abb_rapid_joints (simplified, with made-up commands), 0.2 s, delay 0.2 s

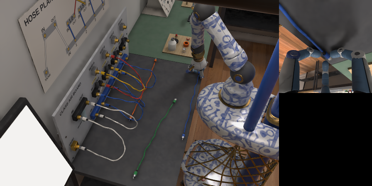R joints 3 40 -27 134 6 6 20, 324 -223 808, -7 -28 -96, 65 -74 17, 27, tips 0 -22 133, 18 11 132, -19 11 133. Torso joints 552. Base. Camera -54 1099 2029, 36 -59 -72, -86 -52 -1
MoveAbsJ [3.3,40.3,-27.4,133.7,5.5,6.2,19.8], v10, fine, tool0;
g_MoveTo 26.9;
Set_thumb [0.0,-21.5,132.8];
Set_index [18.4,11.0,132.3];
Set_middle [-18.6,10.6,132.5];
Set_torso [551.8];
Set_base [0.0,0.0,0.0];

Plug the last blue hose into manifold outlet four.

MoveAbsJ [4.2,41.9,-26.3,133.2,5.9,5.0,19.9], v40, fine, tool0;
g_MoveTo 26.7;
Set_index [17.9,11.9,132.1];
Set_middle [-18.3,10.3,131.9];
Set_base [0.2,0.0,0.0];
